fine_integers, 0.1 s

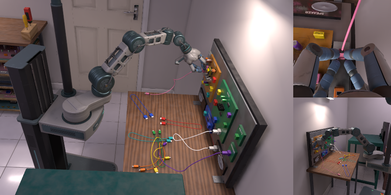R 699 469 272, 68 15 -72, 30 84 45, 20, tips 0 -19 155, 17 0 154, 0 20 158, -20 0 158. Base. Camera 527 -919 1068, -9 78 -62, 98 18 9
69860,46917,27215,5931,23489,4404,1952,0,-1884,15481,1702,0,15432,0,1968,15755,-1988,0,15766,0,0,0

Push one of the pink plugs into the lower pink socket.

69974,47001,27216,5907,23307,4550,404,0,-33,14531,-1148,0,13382,0,1951,15767,-2021,0,15780,14,0,-3
